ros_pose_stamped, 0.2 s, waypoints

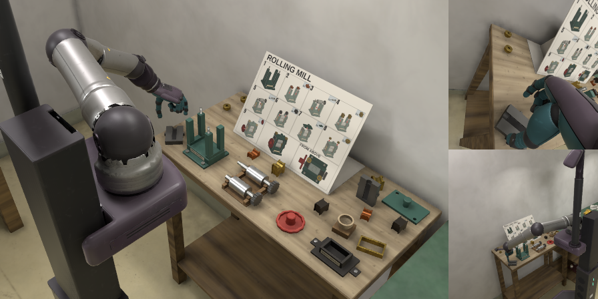R 486 428 78, 0 0 -100, 84 -54 0, 49, tips 15 3 125, 15 91 125, 6 43 75, -10 40 66, -21 39 60. Base. Camera -314 -701 1085, 52 56 -65, 73 -68 0
pose: {position: {x: 0.4861, y: 0.4284, z: 0.0777}, orientation: {x: 0.877, y: 0.480, z: 0.001, w: 0.000}}
gripper: {position: 0.0489}
thumb: {thumb_x: 0.0153, thumb_y: 0.0031, thumb_z: 0.1246}
index: {index_x: 0.0155, index_y: 0.0905, index_z: 0.1252}
middle: {middle_x: 0.0062, middle_y: 0.0434, middle_z: 0.0747}
ring: {ring_x: -0.0096, ring_y: 0.0398, ring_z: 0.0664}
little: {little_x: -0.0207, little_y: 0.0390, little_z: 0.0597}
base: {forward: 0.0000, left: 0.0000, turn_left: 0.000}

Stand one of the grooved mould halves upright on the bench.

pose: {position: {x: 0.4852, y: 0.4277, z: 0.0691}, orientation: {x: 0.907, y: 0.420, z: 0.000, w: 0.001}}
gripper: {position: 0.0487}
thumb: {thumb_x: 0.0153, thumb_y: 0.0034, thumb_z: 0.1246}
index: {index_x: 0.0155, index_y: 0.0907, index_z: 0.1252}
middle: {middle_x: 0.0060, middle_y: 0.0434, middle_z: 0.0750}
ring: {ring_x: -0.0097, ring_y: 0.0397, ring_z: 0.0663}
little: {little_x: -0.0204, little_y: 0.0390, little_z: 0.0598}
base: {forward: -0.0002, left: -0.0002, turn_left: 0.000}
